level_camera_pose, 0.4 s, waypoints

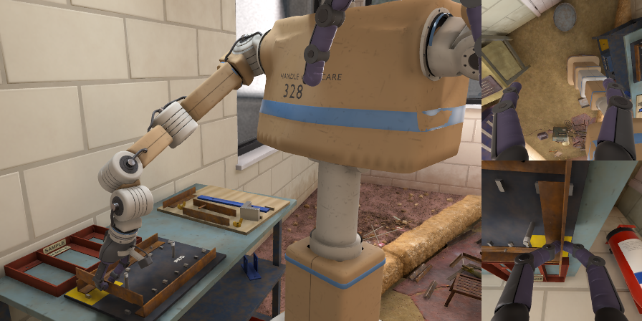R -316 483 746, -37 91 18, -46 -1 -89, 0, tips 0 -6 145, 0 6 146. L 116 3 296, 0 100 0, -64 0 77, 126, tips 0 75 146, 0 -74 147. Base. Camera 1391, 0 25 97, 100 1 0
R421621437463591518454499411000t500500500i500500500 L529501324500600500436500577126t500500500i500500500 B500500500

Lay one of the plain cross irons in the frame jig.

R422622436463591517455498411000t500528481i500460469
